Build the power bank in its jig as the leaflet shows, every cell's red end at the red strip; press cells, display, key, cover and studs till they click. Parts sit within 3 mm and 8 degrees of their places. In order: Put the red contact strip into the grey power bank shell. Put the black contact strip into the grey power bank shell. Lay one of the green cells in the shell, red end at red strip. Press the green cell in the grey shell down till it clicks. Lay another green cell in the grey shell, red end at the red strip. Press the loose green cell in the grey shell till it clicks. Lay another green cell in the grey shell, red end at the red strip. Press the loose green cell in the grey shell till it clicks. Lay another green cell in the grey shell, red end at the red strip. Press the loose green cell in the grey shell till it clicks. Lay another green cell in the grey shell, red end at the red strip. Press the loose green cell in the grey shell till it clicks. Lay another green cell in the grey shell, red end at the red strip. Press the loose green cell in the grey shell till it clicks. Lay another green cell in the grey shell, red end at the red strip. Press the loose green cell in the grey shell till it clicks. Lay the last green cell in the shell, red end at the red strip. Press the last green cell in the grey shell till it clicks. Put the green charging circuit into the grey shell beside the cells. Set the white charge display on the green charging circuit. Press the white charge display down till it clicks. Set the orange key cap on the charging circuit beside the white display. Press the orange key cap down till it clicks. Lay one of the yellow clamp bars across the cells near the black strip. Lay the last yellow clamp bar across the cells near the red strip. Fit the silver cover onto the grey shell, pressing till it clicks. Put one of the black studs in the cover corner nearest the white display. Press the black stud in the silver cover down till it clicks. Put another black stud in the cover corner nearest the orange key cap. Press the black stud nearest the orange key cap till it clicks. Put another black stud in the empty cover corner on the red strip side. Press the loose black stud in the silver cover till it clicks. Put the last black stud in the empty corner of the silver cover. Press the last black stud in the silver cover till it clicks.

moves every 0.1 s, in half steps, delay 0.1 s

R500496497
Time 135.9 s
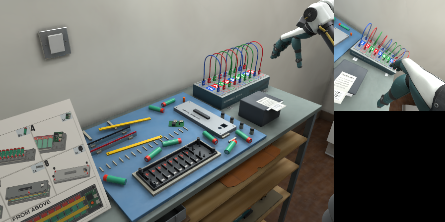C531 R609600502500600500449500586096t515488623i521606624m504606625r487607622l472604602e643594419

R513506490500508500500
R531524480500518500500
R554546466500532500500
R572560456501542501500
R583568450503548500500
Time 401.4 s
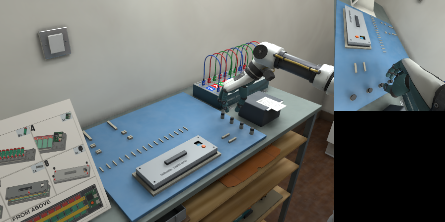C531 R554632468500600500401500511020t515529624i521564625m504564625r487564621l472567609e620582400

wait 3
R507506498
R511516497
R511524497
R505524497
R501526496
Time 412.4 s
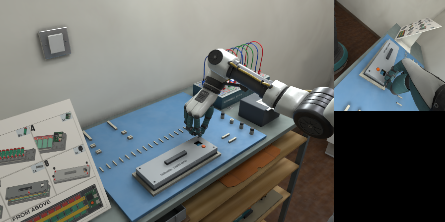C531 R522635436500600500422500437002t515538624i521552625m504557626r487549622l473551610e587591391

hold
R501496496
R501488496
R501482496
R501480498t499507498m500494497
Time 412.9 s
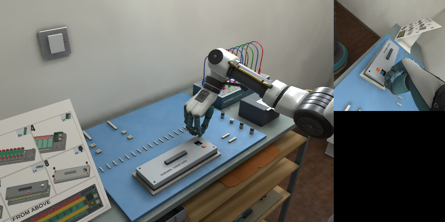C531 R522634436500600500422500437002t515537624i521552625m504558626r487549622l473551610e587591391

R501484496
R501490496
Rm500493497
hold
hold
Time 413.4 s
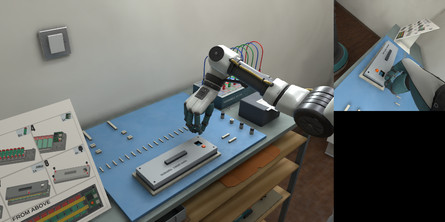C531 R522632436500600500422500437002t515537624i521552625m503557626r487549622l473551610e587590392

hold
hold
hold
R501502496
R501510496501502498500
R501514496
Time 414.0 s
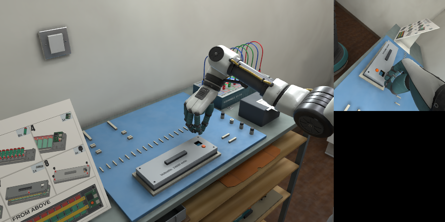C531 R522633436501600500422501438002t515538624i521552625m503557626r487549622l473551610e587591391

R501512498
R503506499
R504502501
R504502501t499508498m501493497
R501500503
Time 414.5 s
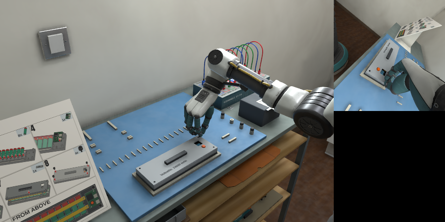C531 R522635437501600500421501438002t516538624i521552625m503557625r487549622l473551610e587591391

R498502499
R496502499m501494497
R497502497
R497502495
R496502492
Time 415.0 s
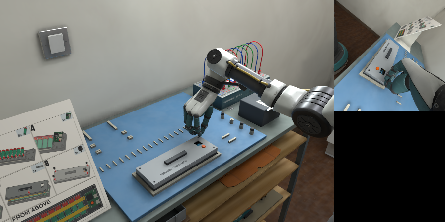C531 R522635437501600500421501438002t516538624i521552625m504558626r487549622l473551610e585590391

R496502492
R497500491
R499500491
R499502491
R502500492t498506498
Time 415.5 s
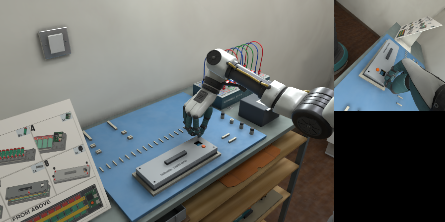C531 R521636436501600500421501438002t516538624i521552625m504558626r487549622l473551610e586591391

R504496493t498505498m500494498
R506496494
R506496496
R507496498t500506498
hold
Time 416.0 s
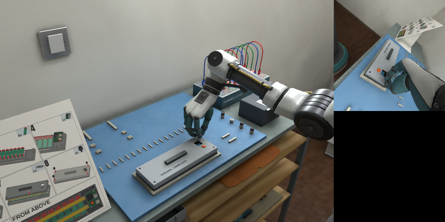C531 R522636435501600500421501438002t515537624i521551625m503558626r487549622l473551610e587592391

R506496500
R506498502t500507498m501493497
R504498501
R500498500t500508497
R496498499
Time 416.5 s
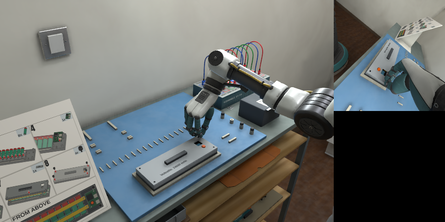C531 R522636436501600500421501438002t515538624i521551625m504558626r487549622l473551610e587591391

hold
R499500497t499507498
R501502498
hold
hold
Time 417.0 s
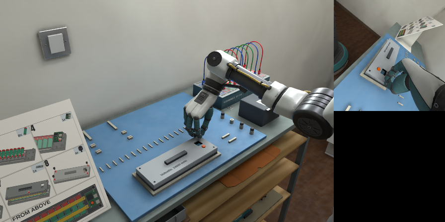C531 R522637436501600500421501438002t516538624i521551625m504558626r487549622l473551610e586591391

hold
Rt499504499m500496499
Rt500500499m500499500
Rt500498500i500502500m500502500r500502500l500502500
Rt500496500i500505500m500504499r500505500l500505500
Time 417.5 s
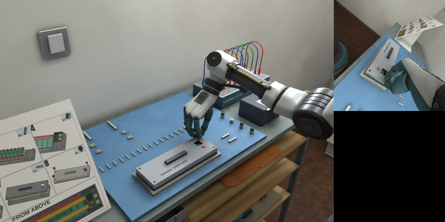C531 R522636436501600500421501438004t516537624i521552624m504559626r487549622l473551609e586591391

R501496496t500494500i500511500m500506499r500509500l500511500
Ri500509501m500504500r500513500l500513500
Ri500506501m500501500l499509500
Rl500505500
R501492496t499499501
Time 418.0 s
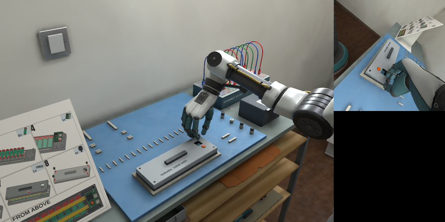C531 R522636436501600500421501438017t516531624i521562625m504564626r487564621l472565610e586591391

R501484496
R504478499
R512480502
R518486504
R518496502
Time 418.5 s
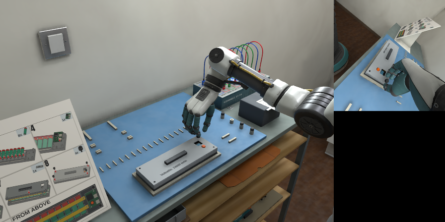C531 R524633437501600500421501438018t515530625i521563625m504564625r487564621l473566610e589591392

R515504500
R509514499
R505522497
R506528496499500497500
R508530496
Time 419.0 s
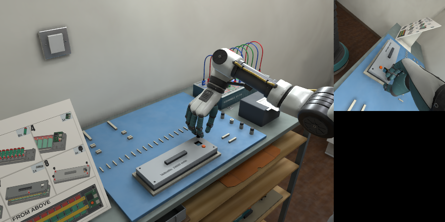C531 R525636437500600500422500438017t515530625i521563625m504561622r487564621l473566610e590591392

Rm500502503
R511524499m501503505
hold
Rm500505506
Rm500506507
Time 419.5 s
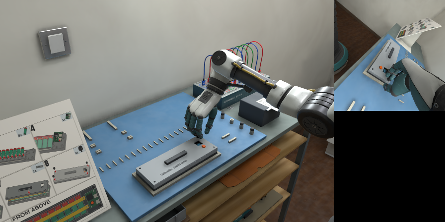C531 R525636437499600500422500438016t515530625i521563625m504560622r487564621l473566610e589591392

R511520499m500507507
R509504499m500507507
R504484499499500496500m500508507
R503476499
R501474496501502498500t500499500i500502500m500507503r500501500l500501500
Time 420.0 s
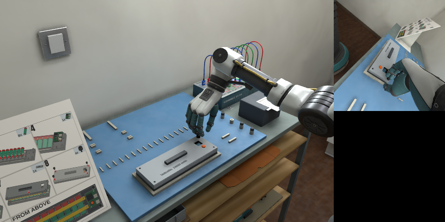C531 R526634438501600500422500438020t515530625i521563625m504567629r487564621l473566610e590590393

R509478497501516498500m500500498
R523488501500532500500i500501500m500496496
R537494508502548501500
R549498512502560501500m500498498
R551498512500566500500
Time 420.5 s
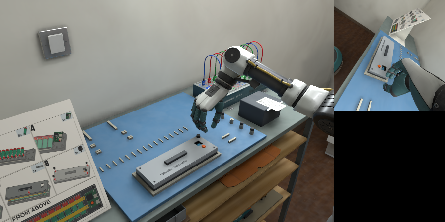C531 R533631440501600501405501469020t515529625i521564625m504565626r487565621l473567610e606593393

R549498512499568502500
R546496513499568502500
R547498511500568500500
R547498511500568500500
R549498512500568500500
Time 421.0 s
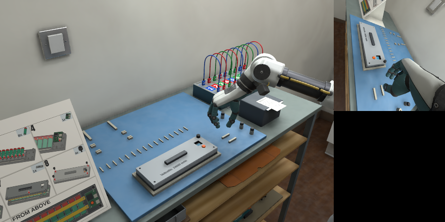C531 R545632444501600500404501526020t515529625i521564625m504565625r487565621l473567610e631589392

R548496513500568500500
R548498513500568500500
R546498513502568501500
R546500513502570501500
R546498513500568500500
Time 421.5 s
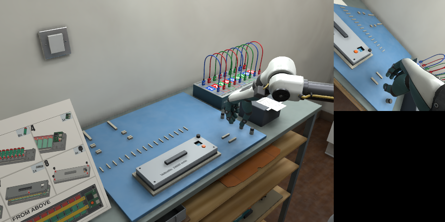C531 R556632447500600500429500571020t515529625i521564625m504565625r487565621l473567610e644583390

R548498513500568500500
R548498513500568500500
R546500513500566500500
R537498510500554500500
R527498507500540500500
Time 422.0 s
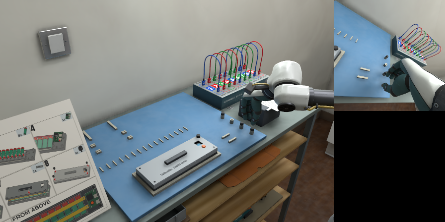C531 R568632451500600500480500598020t515529625i521564625m504565625r487565621l473567610e645585387

R511498504500522500500
R504498501
hold
hold
hold
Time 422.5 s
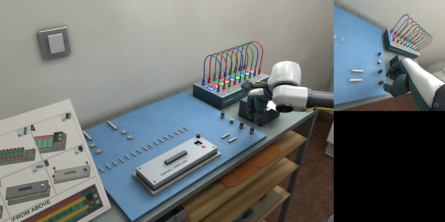C531 R570632451500600500486500599020t515529625i521564625m504565625r487565621l473567610e644586387

hold
hold
R496498499
hold
R496498499
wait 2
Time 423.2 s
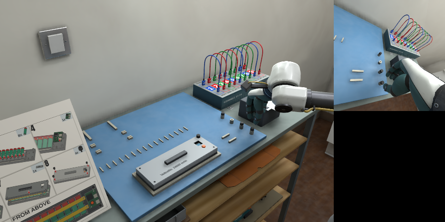C531 R569632451500600500486500599020t515529625i521564625m504565625r487565621l473567610e644587386

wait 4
R496518499
R494538498
R495544496
R497534497
R499522497
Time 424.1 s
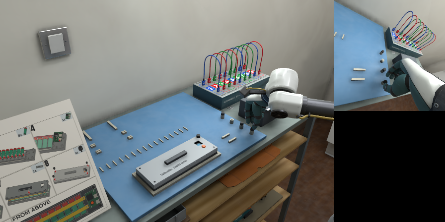C531 R569639451500600500486500599020t515529625i521564625m504565625r487565621l473567610e640594381

R500514500t500506500i500495500m500495500r500495500l500494500
hold
R499500497t500506500i500495500m500495500r500495500l500494500
Rt500506500i500495500m500495500r500495500l500494500
Rt500506500i500495500m500495500r500495500l500494500
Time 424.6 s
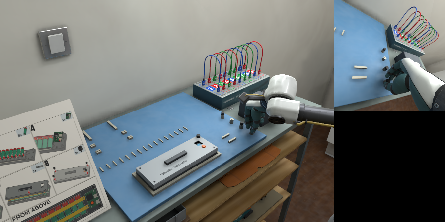C531 R569642451500600500486500599009t515535625i521559626m504560626r487559622l472560610e639595380

Rt500501500i500494500m500500499r501495500l500494500
Rt500500499i500494500m500500499r501495500
Rt500508498i500498499m500496499r500495500l500497500
Rt501513496i499498498m500495499
Rt501511497i499500498
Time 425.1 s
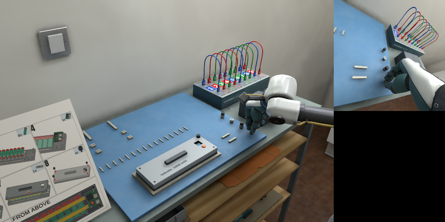C531 R569642451500600500486500599004t515537625i521553626m504559626r487551622l472553610e639595380

Rt500508498m500495498
Ri500497499m500494498
hold
hold
hold
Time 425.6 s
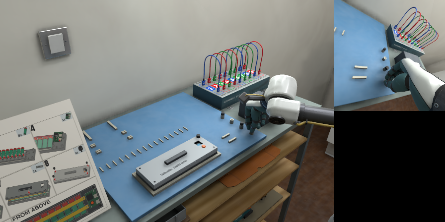C531 R569642451500600500486500599002t516539625i521554625m503559627r487550622l472552610e639595380

R498490499
R498482499
R498472499
R495466496
R482458486t498507497i500498499m501494497
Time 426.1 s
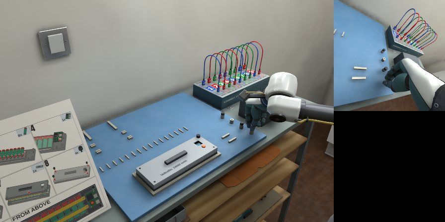C531 R569638451500600500486500599002t516539625i521554625m503559627r487550622l472552610e641593382

R461452471
R432452451
R411458436
R397470427501498498500
R394482426t498509498
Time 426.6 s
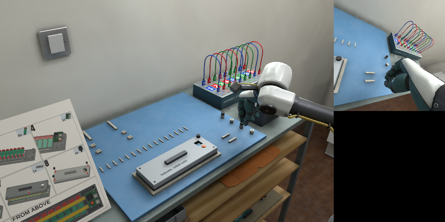C531 R553628439500600500486500599002t515539624i521554625m504559626r487550622l472552610e619607373

R392498423m501493497
R400512426
R422524441t498507498m501494498
R450528461
R477520480i500499500m500494497
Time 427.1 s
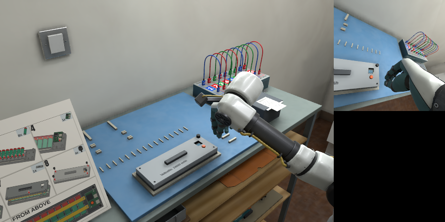C531 R532630425501600500485500599003t515539625i521554625m504559627r487550622l472552610e590615352

Rm500493497
hold
hold
R499498497
hold
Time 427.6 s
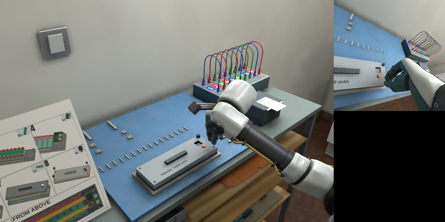C531 R530632423500600500485500599003t515539625i521554625m504559627r487550622l472552610e590615350

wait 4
R501496498
hold
R503496499
hold
hold
hold
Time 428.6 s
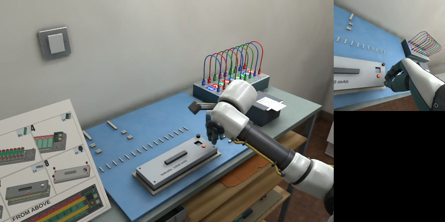C531 R531632423500600500485500599003t515539625i521554625m504559627r487550622l472552610e590615351

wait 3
R497504495
R499510491499500502500
R499512491
R501506496
R502502501
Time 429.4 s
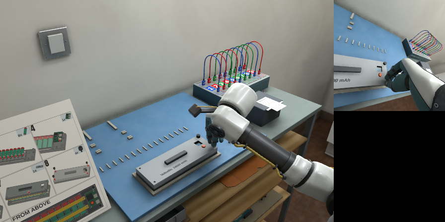C531 R530634423500600500485500599003t515539625i521554625m504559627r487550622l472552610e591616349

hold
R500502500
R498500499t499508497m501492496
R496500499t499509496i499498499
R495500496
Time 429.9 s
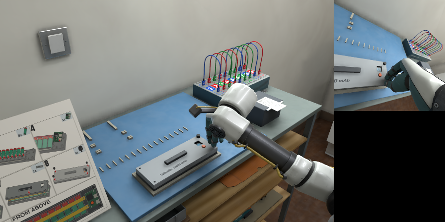C531 R530635423500600500485500599002t515539625i521554625m504559626r487550622l472552610e591616350

R498500493m500493497
R502500492t499510497
R504500495
R503500497
R501502498
